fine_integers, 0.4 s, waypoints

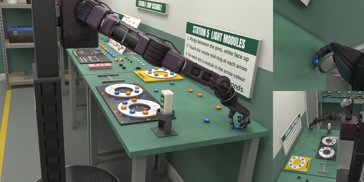R 576 -484 792, 0 0 -100, 94 -34 0, 17, tips 13 23 104, 20 53 106, 5 53 105, -8 34 52, -18 33 47. Base. Camera -170 -1339 1303, 33 88 -34, 94 -34 4
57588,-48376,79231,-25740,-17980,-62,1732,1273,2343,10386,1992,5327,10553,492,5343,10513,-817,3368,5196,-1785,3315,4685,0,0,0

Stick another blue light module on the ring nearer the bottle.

57641,-48297,80385,-25732,-17979,-52,288,1433,3505,10049,1893,4655,10396,474,4785,10267,-810,3358,4892,-1736,3315,4387,-7,4,0
